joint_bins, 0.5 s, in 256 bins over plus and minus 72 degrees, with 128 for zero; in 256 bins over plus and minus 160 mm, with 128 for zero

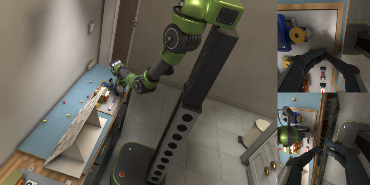R joints -92 -45 132 -60 -81 -98, 218 -102 183, 34 0 -94, -91 -25 -33, 14, tips 0 -16 146, 12 15 147, -12 15 147. L joints -44 15 66 22 -109 42, 365 -102 46, 9 0 -100, -99 8 -8, 5, tips 0 13 145, 12 -8 146, -12 -12 147. Torso joints 832. Base. Camera 132 1035 1021, 6 -78 -62, -95 -24 21

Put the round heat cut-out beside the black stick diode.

128 128 128 128 128 128 28 128 128 128 128 128 128 128 128 128 128 128 128 128 128 128 32 128 134 129 128 123 128 128 121 129 128 128 128 128
